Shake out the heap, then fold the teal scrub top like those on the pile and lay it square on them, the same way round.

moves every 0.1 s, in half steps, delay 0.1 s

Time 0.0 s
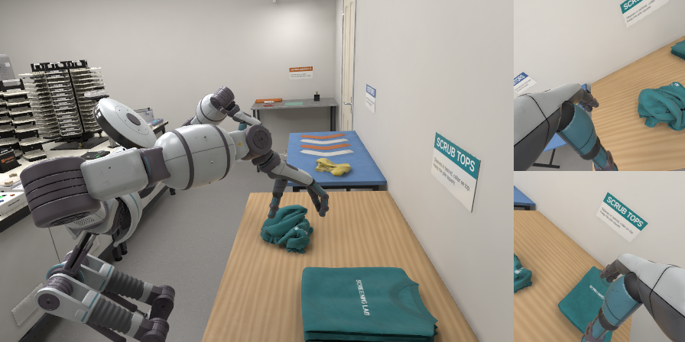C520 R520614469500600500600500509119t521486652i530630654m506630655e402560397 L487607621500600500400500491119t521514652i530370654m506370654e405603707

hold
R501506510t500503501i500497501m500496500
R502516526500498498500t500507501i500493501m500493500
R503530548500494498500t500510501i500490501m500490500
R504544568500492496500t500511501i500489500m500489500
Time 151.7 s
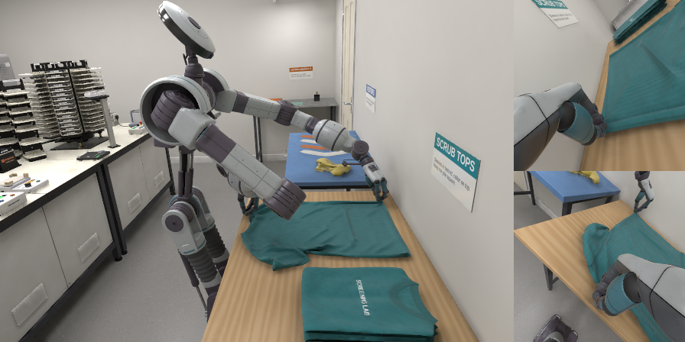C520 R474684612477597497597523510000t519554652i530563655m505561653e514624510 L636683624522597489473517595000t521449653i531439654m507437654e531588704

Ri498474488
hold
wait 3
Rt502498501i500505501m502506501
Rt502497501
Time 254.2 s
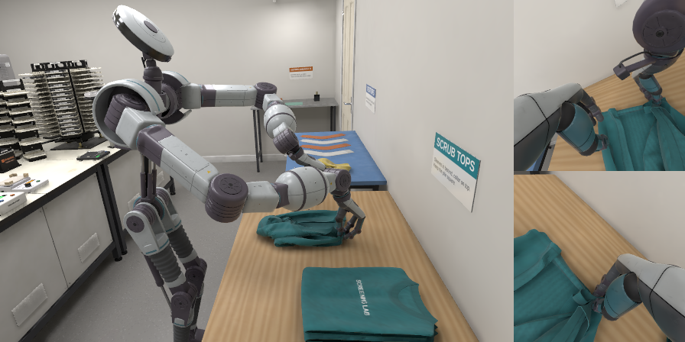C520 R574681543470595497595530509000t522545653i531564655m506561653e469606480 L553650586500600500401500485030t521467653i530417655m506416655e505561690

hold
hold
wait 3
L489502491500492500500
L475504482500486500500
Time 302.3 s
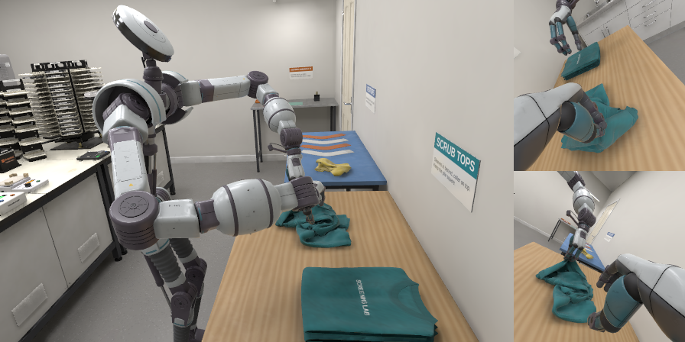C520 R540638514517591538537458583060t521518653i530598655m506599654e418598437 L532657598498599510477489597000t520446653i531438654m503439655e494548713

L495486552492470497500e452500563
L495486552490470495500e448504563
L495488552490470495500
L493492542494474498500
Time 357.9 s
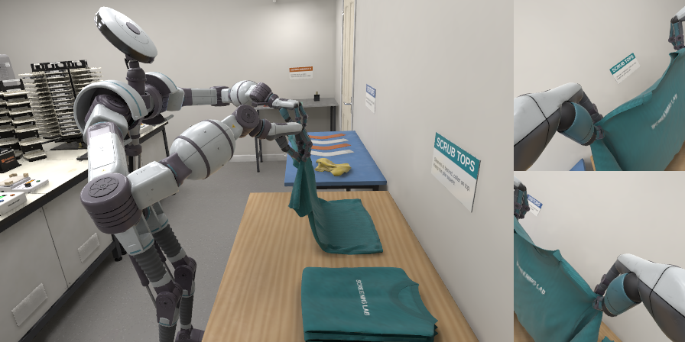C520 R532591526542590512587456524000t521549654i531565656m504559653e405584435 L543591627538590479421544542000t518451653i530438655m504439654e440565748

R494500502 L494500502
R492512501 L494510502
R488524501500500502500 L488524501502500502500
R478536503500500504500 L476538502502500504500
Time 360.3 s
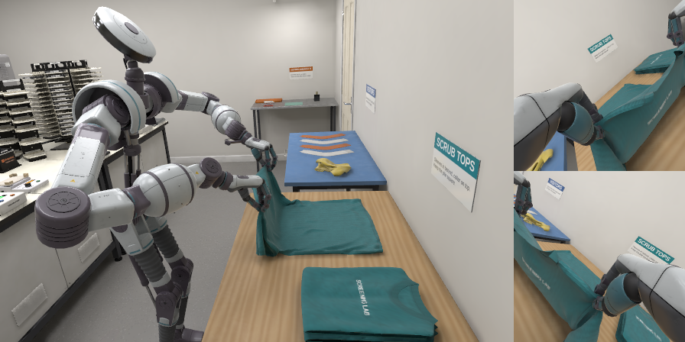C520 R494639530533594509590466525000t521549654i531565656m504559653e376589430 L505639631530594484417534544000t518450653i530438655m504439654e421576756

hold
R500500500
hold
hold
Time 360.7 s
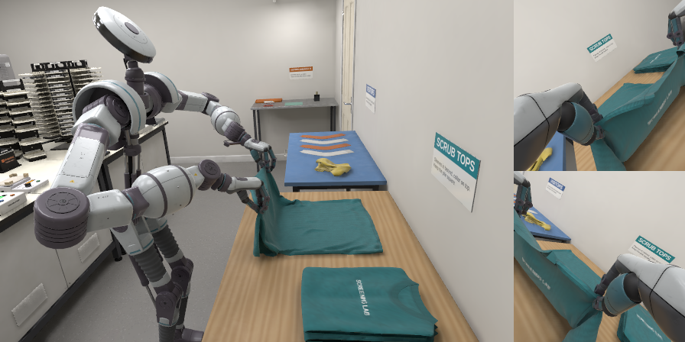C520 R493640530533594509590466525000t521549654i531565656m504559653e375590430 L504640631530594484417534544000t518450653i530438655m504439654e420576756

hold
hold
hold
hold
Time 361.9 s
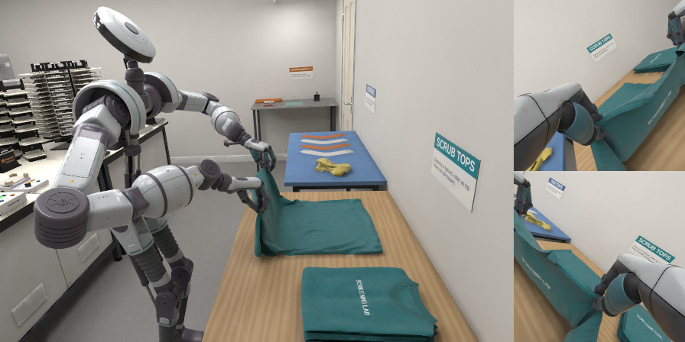C520 R493640530533594509590466525000t521549654i531565656m504559653e376590430 L504640631530594484417534544000t518450653i530438655m504439654e420576756

hold
hold
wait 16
R495500510500500502500 L495500512500500502500
R491502521500500504500 L491502521502500504500
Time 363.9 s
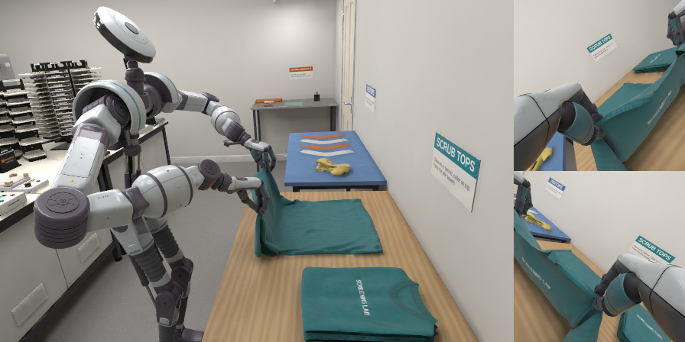C520 R493640530533594509590466525000t521549654i531565656m504559653e376590430 L504640631530594484417534544000t519450653i530438655m504439654e420576756

R484508531498500506500 L482508531504500504500
R476518533498498506500 L476518531504502506500
R470530524498498506500 L471530522
R467540512498498506500 L467540512502502504500
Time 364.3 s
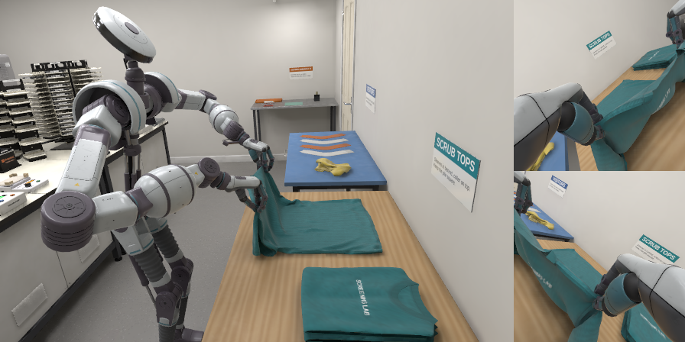C520 R490642535530595508591469526000t521549654i531565656m504559653e378594432 L501642636527595485416531545000t519450653i530438655m504439654e416572758

R466546504 L466546504504502504500
R466546502500498504500 L468546502504502506500
R466548504500498504500e484500497 L468546502
R468546504500498506500 L466546504502502504500
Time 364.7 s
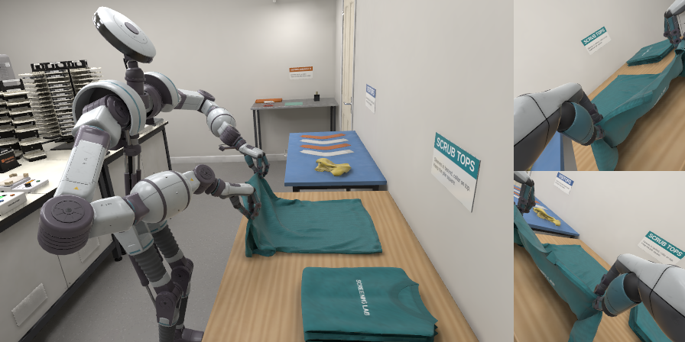C520 R483651537527596508592472527000t521549654i531565656m504559653e374596433 L494651638524596487416527547000t519450653i530438655m504439654e413573759

R466546506498498506500 L466546504502504504500m503511494e496502502
R466544504498496506500 L468544504502504504500
R466548504498496506500 L468546504504504506500
R468548502500496506500 L466548504504502506500
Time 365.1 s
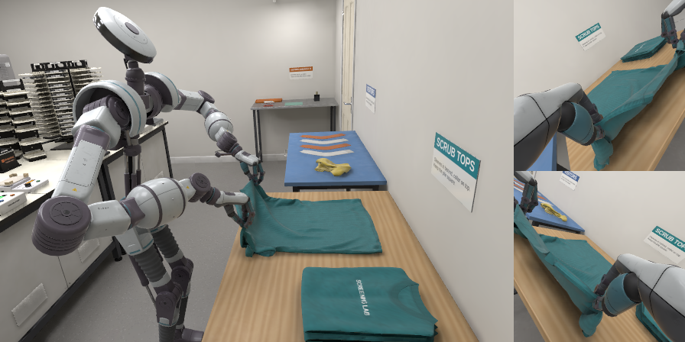C520 R476660538523597507592476529000t521549654i531565656m504559653e372596433 L487660639522597487416525549000t518450653i530438655m505438654e412575759

R468546506500498506500 L468546504504502506500
R468546504498498506500 L468546504504504506500
R466548506497496508500 L468548504504504506500
R468548504497496508500 L470548504504504506500
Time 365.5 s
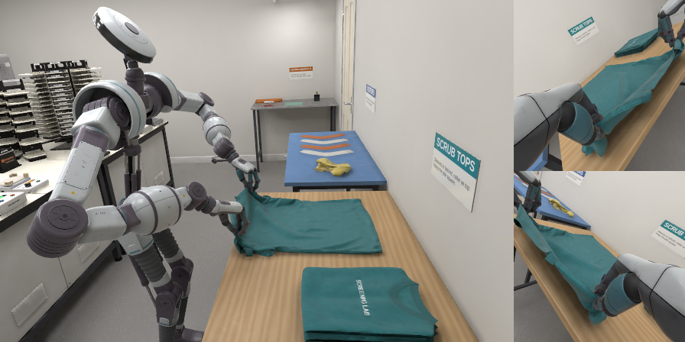C520 R469670538519598507593480531000t521549654i531565656m504559653e369599433 L480670639517598489416520551000t518450653i530438655m506437654e411578759

R472550502498496506500 L470550504504504506500
R474548502498494506500 L474548502504506506500
R480540503498494506500 L480540503504506504500
R486530501 L486530501
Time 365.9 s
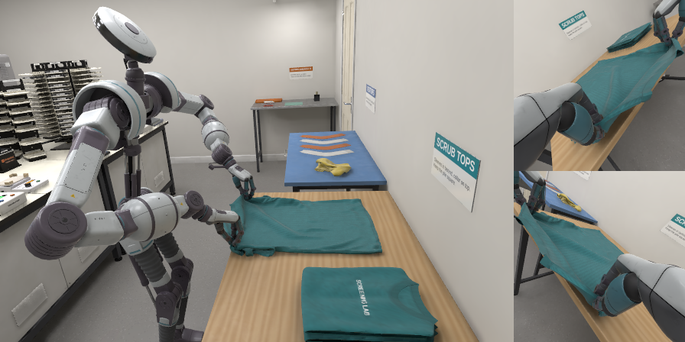C520 R463680539515599506592484535000t521549654i531565656m504559653e366601434 L474680640513599491417516554000t518450653i530438655m506437654e411581758

R494516502500498502500 L492516501502502502500
R496506502
hold
hold
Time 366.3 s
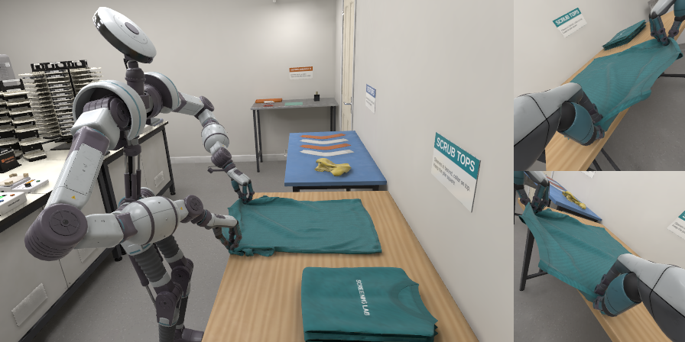C520 R461684539513599505592486537000t521549654i531565656m504559653e366602435 L472684640511599492418514556000t518450653i530438655m506437654e411582758

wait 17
R508490499500502498500 L508490499498498498500
R516476497500502496500 L516478499
R526460496502504494500 L526462498498496496500
R534452494502504494500 L534450496496496494500
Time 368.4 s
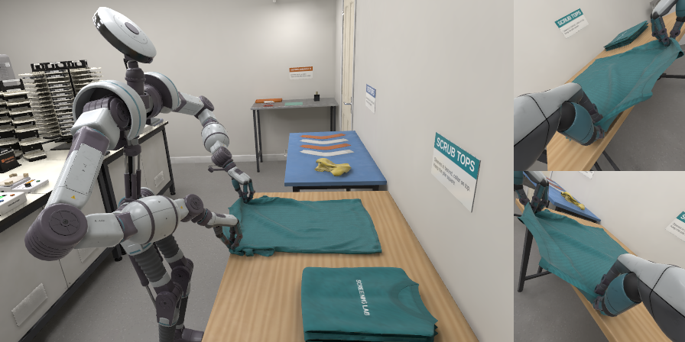C520 R462682539514599505592485536000t521549654i531565656m504559653e366602435 L473682640512599491418515555000t518450653i530438655m506437654e411582758

R538448494503506492500e516486493 L536446494495494492500
R538446494503506492500 L538446496495494492500
R538446494503506492500 L538446496496494494500
R538446494503506492500 L538444496496496494500e508480503
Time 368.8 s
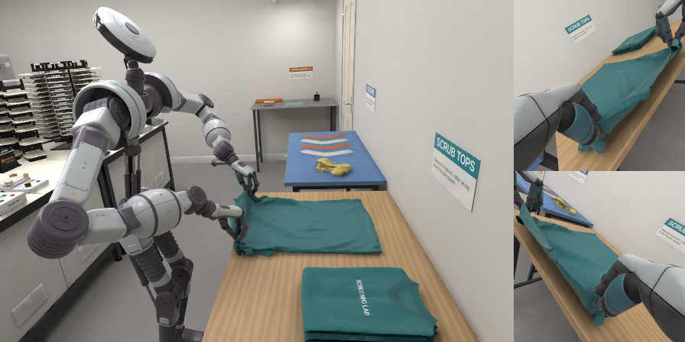C520 R470672538519598507592480532000t521549654i531565656m504559653e369599434 L481672639517598489417521551000t518450653i530438655m506437654e411579759

R542448495503506492500 L540448495496496494500e512482501
R544452495 L546452495496496494500
R548454495500504496500 L548456495498496496500
R549454493500504496500 L548456495498496496500
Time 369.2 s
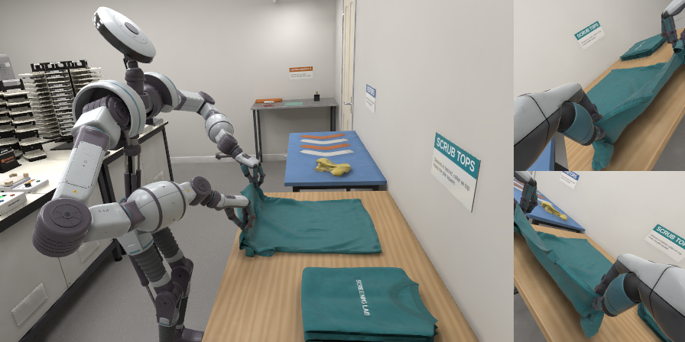C520 R478661537524597508593475528000t521549654i531565656m504559653e372598433 L489661638522597487416525548000t518450653i530439655m506437654e413576759

R549454493500504494500 L548454495498496496500
R549454493500504494500 L546452495498494496500
R548454495502506496500 L548452495498494496500
R549454493502506496500 L549454493498496496500
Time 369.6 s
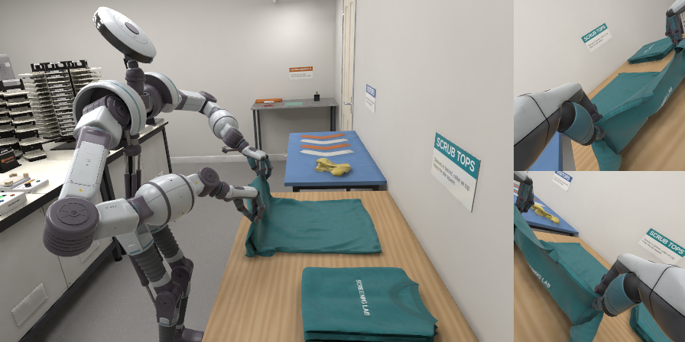C520 R488652536527596507592472526000t521549654i531565656m504559653e378598434 L499652637525596487415528545000t518450653i530439655m506437654e417575758

R551458493500504496500 L551460493498496496500
R555466493500506496500 L554464495498494496500
R561472494500508496500e537514512 L559472494498492496500
R563478494500508494500e539516515 L563480492498492496500
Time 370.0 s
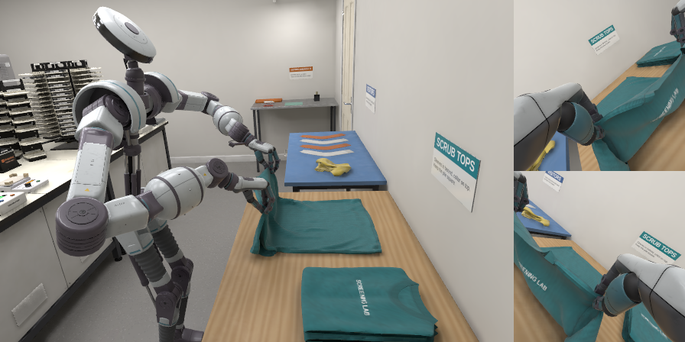C520 R498643535530595507593470522000t521549654i531565656m504559653e384600436 L510643636528595487414531542000t518450653i530439655m506437654e421575756

R565482492500508496500 L565482492498492496500e537510480
R563484492500508496500 L563484492498492496500
R553482493500508496500 L553482493498492496500
R536490496 L536490496
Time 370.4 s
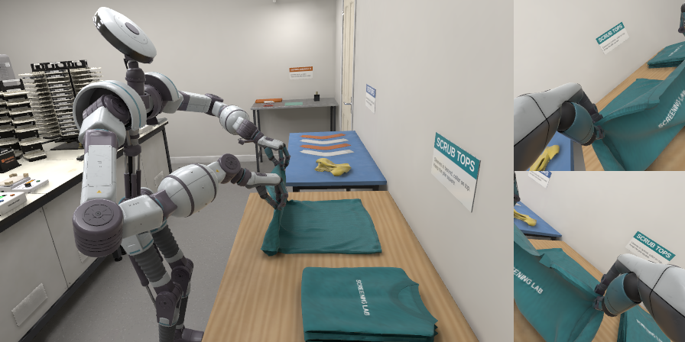C520 R512639534532594506593467517000t521549654i531565656m504559653e392603439 L522639635531594487413533536000t518450653i530438655m506437654e428578752

R518494499500502498500 L518492499
L506496500500498498500
hold
hold
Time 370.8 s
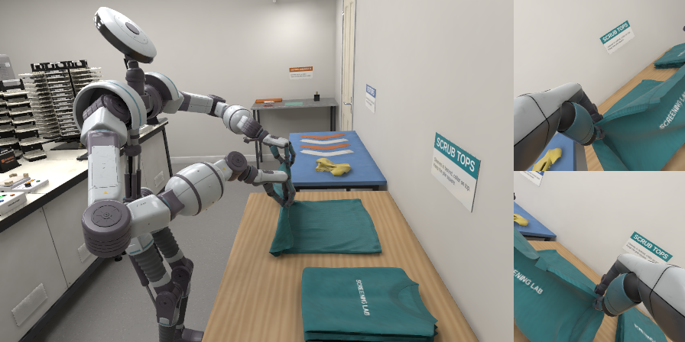C520 R517637533533594505593466515000t521549654i531565656m504559653e395604441 L528637634532594488412534534000t518450653i530439655m506437654e431579750

hold
hold
hold
R500502500
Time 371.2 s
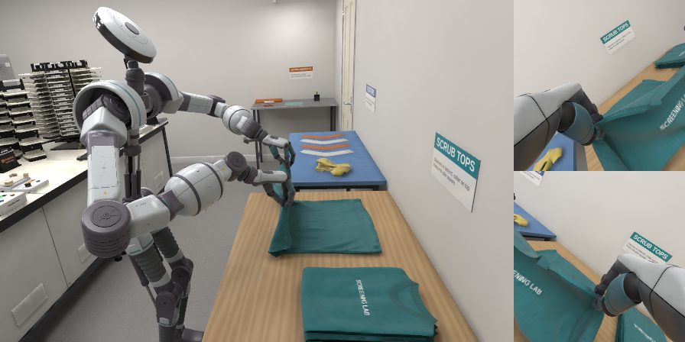C520 R517637533534594505593466515000t521549654i531565656m504559653e395605441 L527638634532594488412534534000t518450653i530439655m506437654e431579750

L500502500
hold
hold
hold
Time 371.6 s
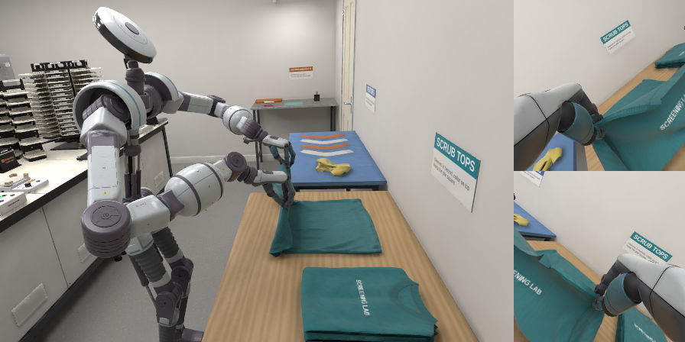C520 R516638533534594505593466515000t521549654i531565656m504559653e395605441 L527638634532594488412534534000t518450653i530439655m506437654e431579750

hold
hold
R494510500 L494508502
R486520501 L486518501
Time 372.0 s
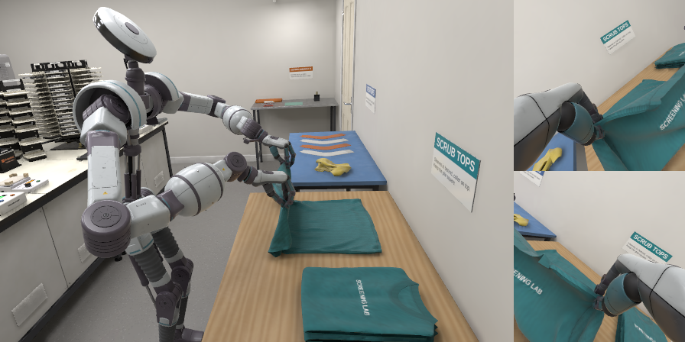C520 R517638533534594505593466515000t521549654i531565656m504559653e395605441 L528638634532594488412534534000t518450653i530439655m506437654e431579750

R476532502 L476530502
R470536504 L470536504
R466542504 L468542504
R464540504 L466542504500502502500
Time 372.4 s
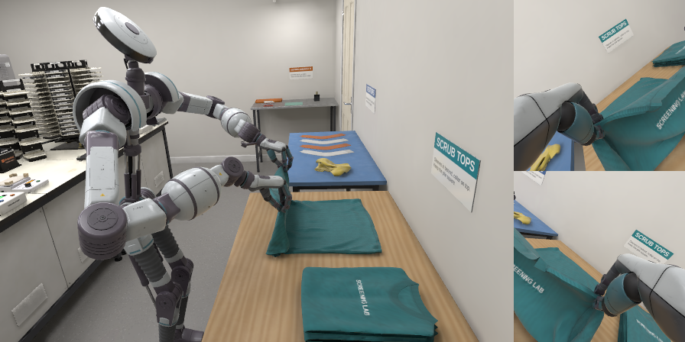C520 R512643533534594505593466515000t521549654i531565656m504559653e391606441 L524643635532594488412534534000t518450653i530439655m506437654e428581751

R464538504500498502500 L464540504
R462538504500498504500 L462538506502502504500
R462538504500498504500e478496495 L460538505502502504500
R462538506500498504500 L462536506502504504500
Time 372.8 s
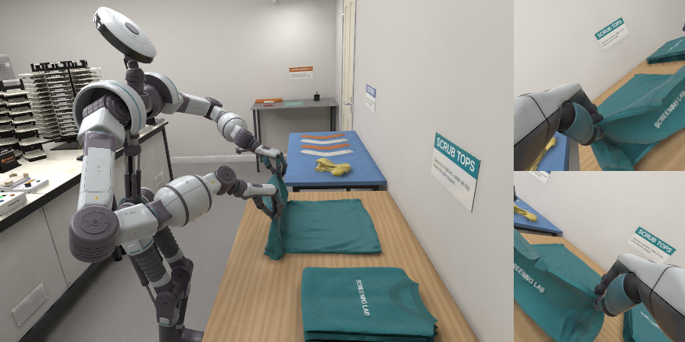C520 R505651534533594505593467515000t521549654i531565656m504559653e385608440 L516651635531594488412533535000t518450653i530439655m506437654e424583752

R462538506500496504500 L462536504502504504500e488498505
R460538505500496504500 L462538504e490498505
R460536503500498504500 L462536504502502504500e488502505
R462538506500498504500 L460540505502502504500e486506505
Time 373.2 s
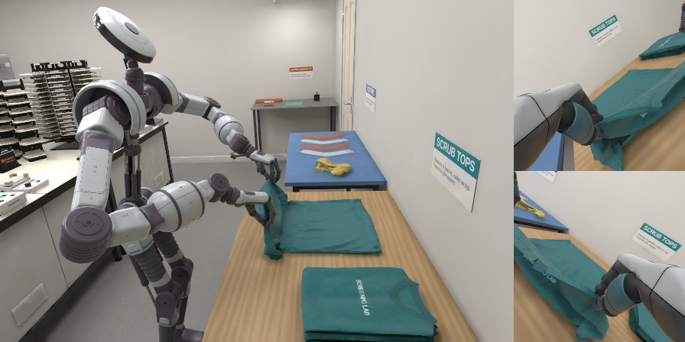C520 R497659535530595506594469517000t521549654i531565656m504559653e381607439 L508659636528595488412531537000t518450653i530439655m506437654e422583753

R462538506500498504500 L462536506502504504500
R462538504498496504500 L462538506
R460536503498496506500 L464534504502502504500
R462536504498498506500 L460536503502502506500
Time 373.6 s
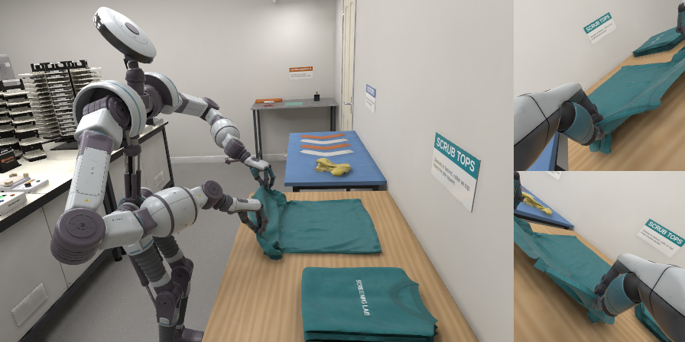C520 R489667536528596506594472519000t521549654i531565656m504559653e376608439 L500667637526596488412528539000t518450653i530439655m506437654e418584754

R460536505500498506500 L462536506504504506500
R460536505500496506500 L460538505504504506500
R460536505499496508500 L462536504504504506500
R462536506497496508500 L462536504503504508500
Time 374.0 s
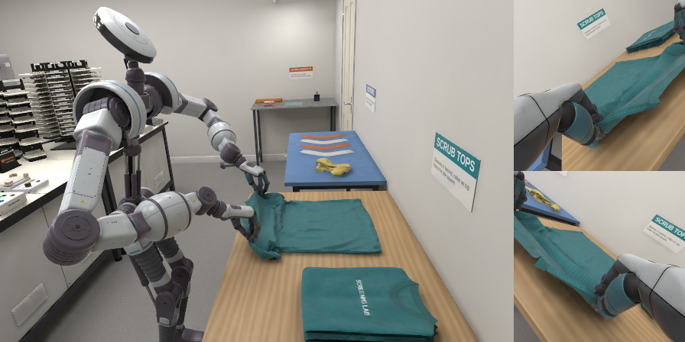C520 R481674537524597505595475521000t521549654i531565656m504559653e372608438 L492674638522597490412524541000t518450653i530439655m506437654e416586755

R462536506497496508500 L462536504503504508500
R464534504498494506500 L464534506504506506500
R468530502500494506500 L468528504502506506500
R476522502500496506500 L476522502502504504500
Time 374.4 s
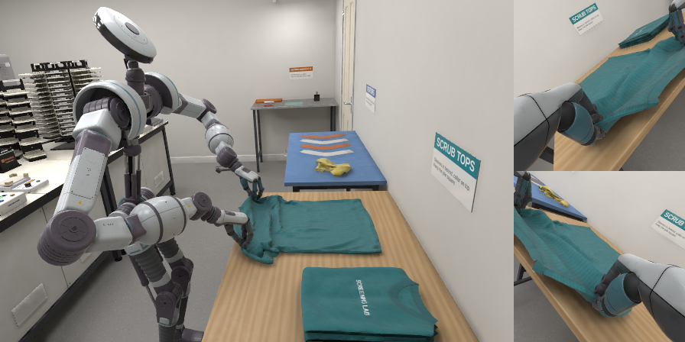C520 R473681538519598505595480525000t521549654i531565656m504559653e369608438 L484681639517598491413519545000t518450653i530439655m506437654e414587755

R488510501e502494498 L488512501
Re504496498
hold
hold
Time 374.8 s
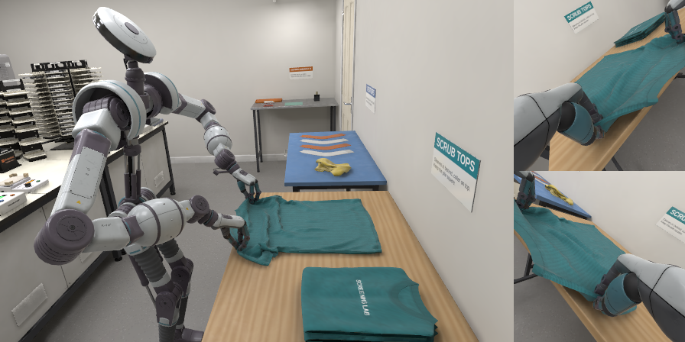C520 R470684538517598505595483527000t521549654i531565656m504559653e368607438 L481684639516598492413518546000t518450653i530438655m506437654e413587755

hold
R500500500
hold
hold
hold
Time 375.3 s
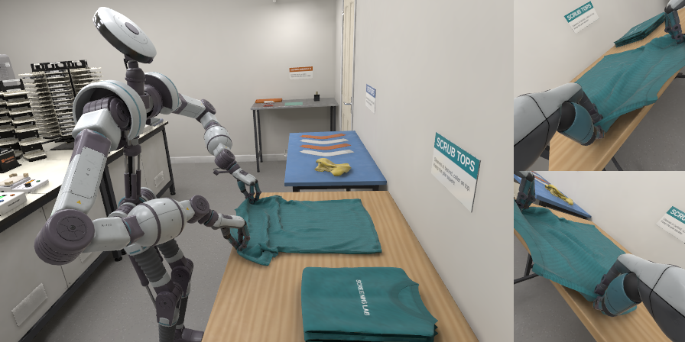C520 R470684538516599505595483527000t521549654i531565656m504559653e368607438 L481684639515598492413517546000t518450653i530438655m506437654e413587755

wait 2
R498500500 L498500500
R496502500t504529486i497478490m503495496 L496500500t507471487i498519491m501508495
R496502502t502508495i498497497m502508499 L494502502t505492496i499500499m500494499
R496502502t500488499i498515500m500521501 L494502502t503513500i499482500m500486500
R496502502t499482500i498519500m501524501 Lt502518500i499478500m500480500
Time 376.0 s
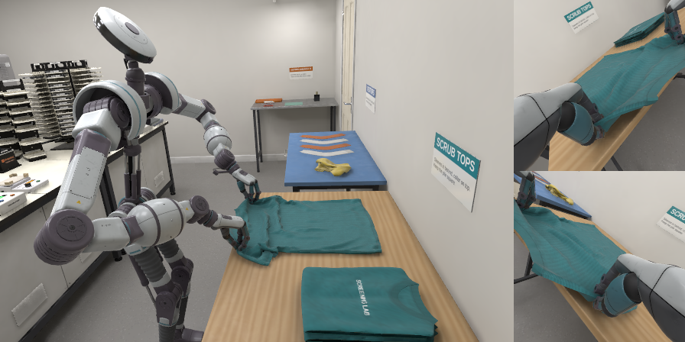C520 R469684538516599505595483527000t522549653i532564655m505561653e368607438 L480684639515598492413517546000t519450653i532438655m506435654e413587755

R494502500t501479501i499522499m501520501 L496500500t503521501i499478499m500482501
R494500500t500489501i500511499m501508501 L496502500t501512501i500489500m500490501
R496500500t500497501i500503500 L494502500t500504500i499497500m500498500
R496502500 L496502502t500499500
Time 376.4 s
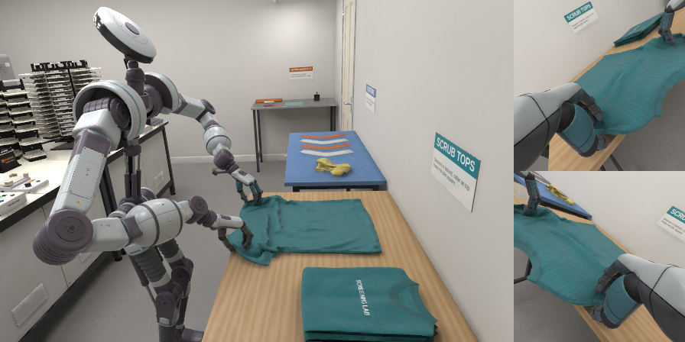C520 R468685538516599505595483527035t521531653i530586654m506586654e367607438 L479685639515598492413517546034t522469653i530414654m506415655e413587756

R494502502i500498500m500499500 L496500502i500502500
Rt500501500 L496500502
R496502502 L496500500
L496502500
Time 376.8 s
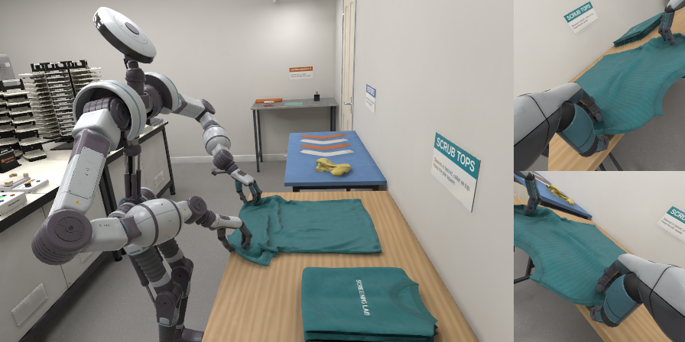C520 R467685538516599505595483527033t521531654i530584654m506585655e367607438 L478685640515598492413517546033t522468653i530416655m506416654e412587756

R498500500
L500500500
hold
hold
hold
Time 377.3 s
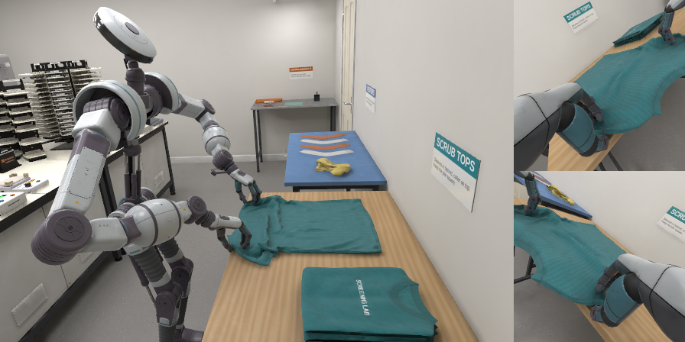C520 R467685538516599505595483527032t521532653i530584654m506585655e366607438 L478685640515598492413517546032t522468653i530416655m506416654e412587756

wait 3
R498490500t500499500i500501500m500501500 L498490500t500501500i500499500m500499500
R496478500 L498480502
R496464498 L496464502
R498456496500498500500t500499500i500501500m500501500 L498456504500502500500t500502500i500498500m500498500
R514448495498494498500t500495500i500505500m500504500 L514448503500506500500t500505500i500495500m500495500e503462510
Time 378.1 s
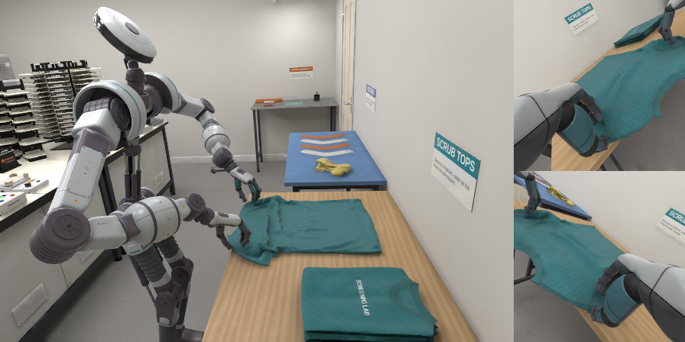C520 R466681538516599505595483527034t521531653i530585654m506585655e366605437 L477681640515598492413517546034t522469653i530415655m506415654e411585757

R533444492498488498500m500505500 L532446500502512498500i500495500e514460507
R553442489496482500500 L552442499504518498500e518462503
R565440488496480500500 L564442498504522498500
R569440488496478498500 L570440499504522498500
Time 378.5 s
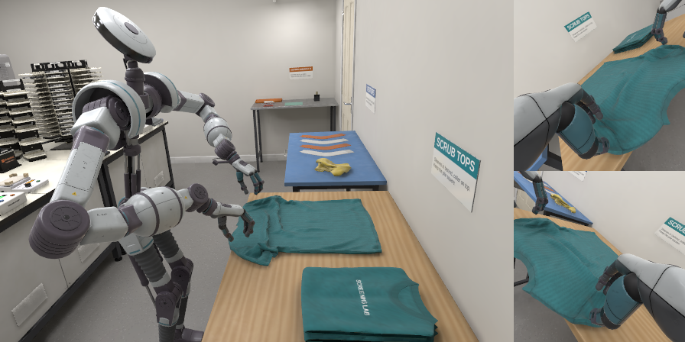C520 R471670537517598504592482534043t521526653i530590654m506590655e371599434 L483670640516598492417518553043t521474653i530410655m506410654e413578758

R569444486496478498500 L570444499504522498500
R577456485496478498500 L576456497504522496500
R589472486496478498500 L588474496502524496500
R597488484498476498500e566490506 L599488494502524496500
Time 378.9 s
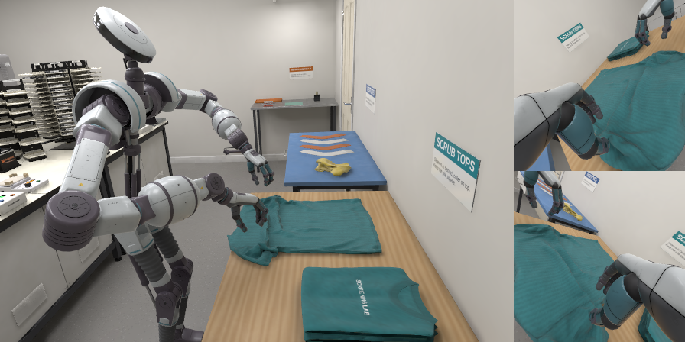C520 R486659534518598503586483548044t521526653i530590654m506590655e381593432 L497659640516598493427517566044t521474653i530410655m506410654e418573757

R601492482498476496500 L605492495502524496500
R603492483496478496500 L603494493502522496500e566488470
R601492484496478496500 L601492492502522496500
R601492484496476496500 L601492494502524496500
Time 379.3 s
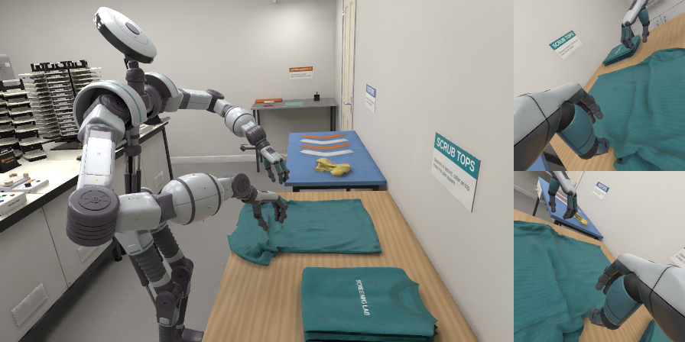C520 R506657531519598504576483562044t521526653i530590654m506590655e394591434 L518657639517598492439517577044t521474653i530410655m506410654e430572752

R599496482496476496500 L599496494502524496500
R601494482496478496500 L603494495502524496500
R597492484496478498500 L599494494502522496500
R581494487498482498500 L580494495502518496500
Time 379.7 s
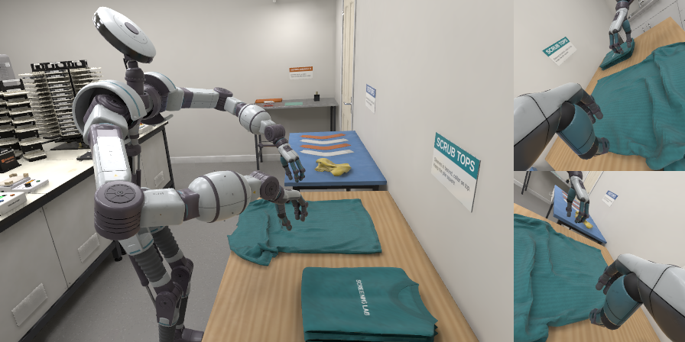C520 R526655528521598505565483574044t521526653i530590654m506590655e409591439 L538655638519598490453517587044t521474653i530410655m506410654e444569744

R559494492498486498500 L558496496502514496500
R528496496 L528496498
R508496499 L508498499
R498500500500500498500
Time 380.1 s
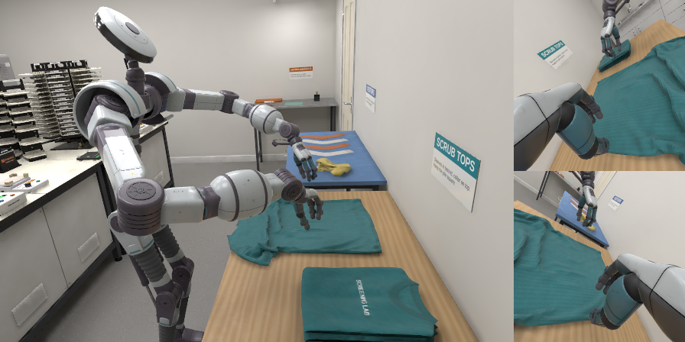C520 R539654527521598506556483581044t521526653i530590654m506591655e418592445 L551655637519598490463517591044t521474653i530410655m506410654e452573738

hold
hold
hold
hold
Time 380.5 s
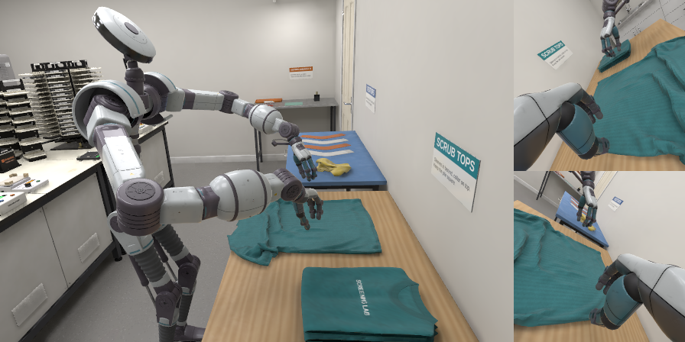C520 R539654527522597506556482581044t521526653i530590654m506591655e418592445 L551654637519598490462517591044t521474653i530410655m506410654e452573738

hold
B507501500
B520502500
B536503500
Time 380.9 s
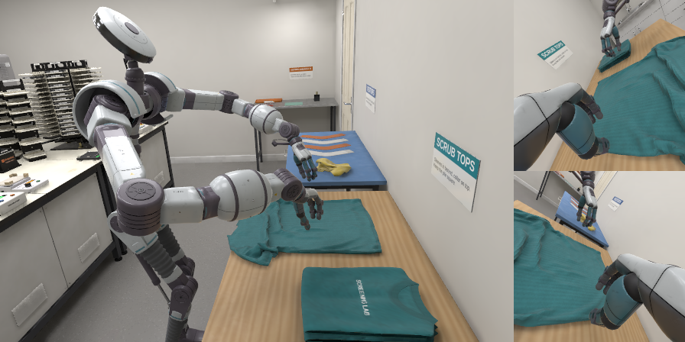C520 R539654527522597506556482581044t521526653i530590654m506591655e419593445 L551654637520598490462517591044t521474653i530410655m506410654e452573738

B549504499
L514512499 B559506499
B564506499
B565506500
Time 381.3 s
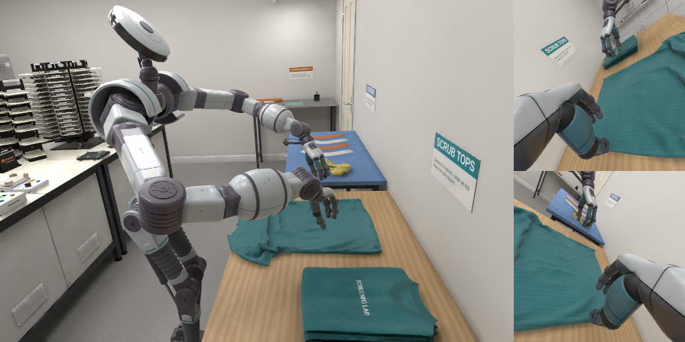C520 R557654526522597506556482581044t521526653i530590654m506591655e436593444 L569655636520598490462517591044t521474653i530410655m506410654e470573737

B561506499
B554506499
B544504499
B531503500
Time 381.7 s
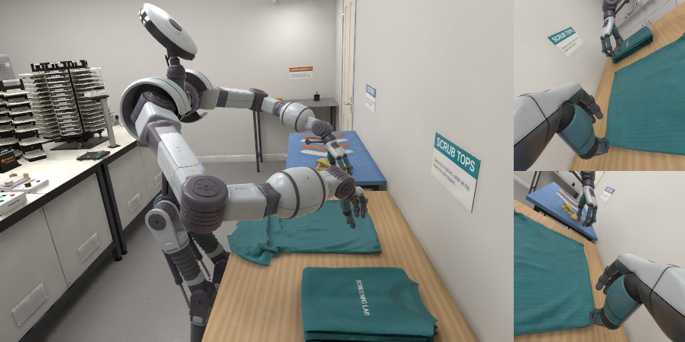C520 R583655525521598506557483581044t521526653i530590654m506591655e461592444 L595655635519598490463517591044t521474653i530410655m506410654e496573737

B516501500
hold
hold
hold
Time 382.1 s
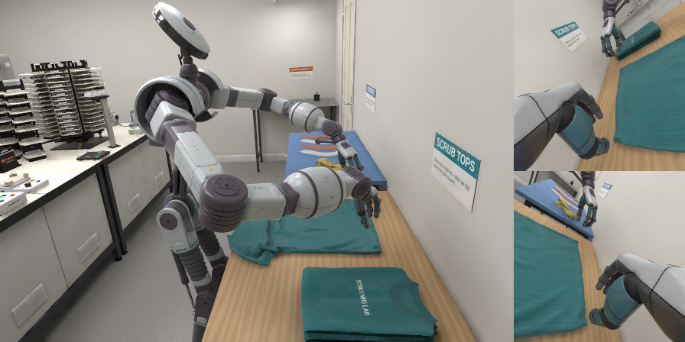C520 R592655525521598506557483581044t521526653i530590654m506591655e470593443 L604655635519598490463517591044t521474653i530410655m506410654e505573736

hold
hold
hold
hold
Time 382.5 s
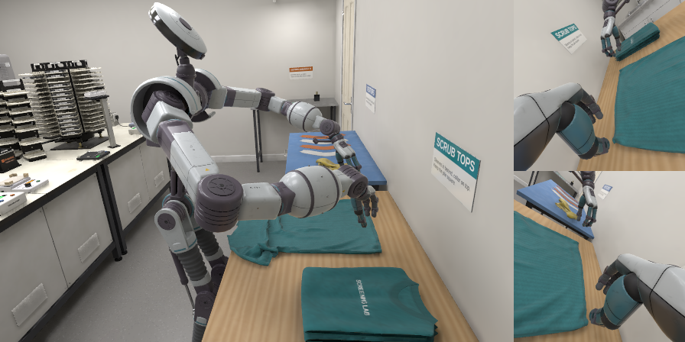C520 R590654525522597506557482581044t521526653i530590654m506591655e469593443 L603655635519598490463517591044t521474653i530410655m506410654e504573736

hold
hold
hold
R508516497500498502500 L508516497500502502500
